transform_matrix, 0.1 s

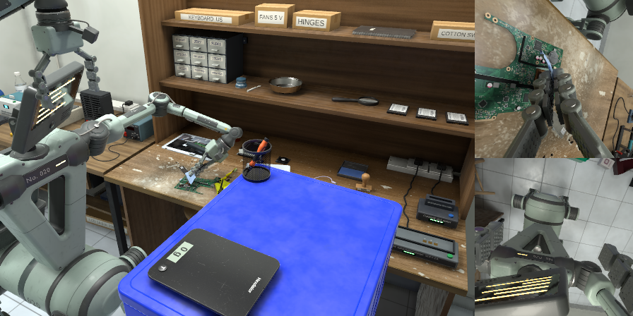R 333 -24 559, 0 0 -100, 0 -100 0, 116. L 261 522 53, -56 -48 -67, -51 -44 74, 2. Camera 1027 -558 838, -41 78 -48, 89 46 0
right matrix: 1.000 -0.001 0.001 0.333 -0.001 -1.000 0.002 -0.024 0.001 -0.002 -1.000 0.559; gripper: 0.116
left matrix: 0.651 -0.511 -0.562 0.261 -0.759 -0.436 -0.482 0.522 0.001 0.741 -0.672 0.053; gripper: 0.002

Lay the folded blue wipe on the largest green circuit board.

right matrix: 1.000 -0.002 0.001 0.333 -0.002 -1.000 0.001 -0.024 0.001 -0.001 -1.000 0.561
left matrix: 0.651 -0.511 -0.562 0.261 -0.759 -0.437 -0.482 0.522 0.001 0.741 -0.672 0.054; gripper: 0.000
